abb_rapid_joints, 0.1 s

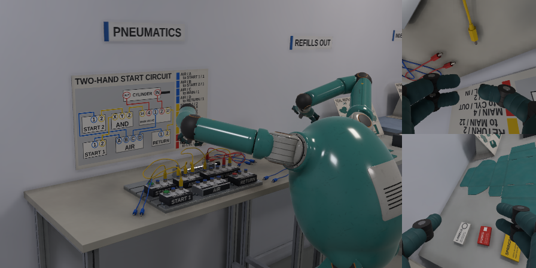R joints 159 87 -121 139 64 -113 -121, 454 -388 1075, 48 -75 -45, -87 -35 -35, 71, tips 0 -45 144, 12 43 145, -12 43 145. L joints 113 63 -79 77 -75 51 82, 704 133 959, 43 -46 -78, 71 70 -2, 21, tips 0 19 130, 12 -18 131, -12 -19 131. Torso joints 391. Base. Camera -859 1369 1489, 75 -62 -24, -63 -77 2
T_ROB_R: MoveAbsJ [158.6,86.9,-120.7,139.2,63.5,-112.7,-120.9], vmax, fine, tool0;
T_ROB_R: g_MoveTo 70.7;
T_ROB_R: Set_thumb [0.0,-44.7,143.8];
T_ROB_R: Set_index [11.5,43.1,145.5];
T_ROB_R: Set_middle [-11.5,43.1,145.3];
T_ROB_L: MoveAbsJ [112.5,63.1,-78.7,77.5,-75.3,50.9,82.4], vmax, fine, tool0;
T_ROB_L: g_MoveTo 20.5;
T_ROB_L: Set_thumb [0.0,19.3,129.6];
T_ROB_L: Set_index [11.5,-18.1,130.9];
T_ROB_L: Set_middle [-11.5,-18.6,130.6];
Set_torso [391.1];
Set_base [0.0,0.0,0.0];

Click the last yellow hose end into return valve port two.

T_ROB_R: g_MoveTo 70.8;
T_ROB_R: Set_thumb [0.0,-44.5,143.8];
T_ROB_R: Set_index [11.5,42.8,145.7];
T_ROB_R: Set_middle [-11.5,43.6,145.7];
T_ROB_L: MoveAbsJ [106.8,60.7,-76.9,72.5,-69.9,48.9,81.3], vmax, fine, tool0;
T_ROB_L: g_MoveTo 20.4;
T_ROB_L: Set_thumb [0.0,19.8,129.4];
T_ROB_L: Set_index [11.5,-18.0,131.0];
T_ROB_L: Set_middle [-11.5,-18.9,130.8];
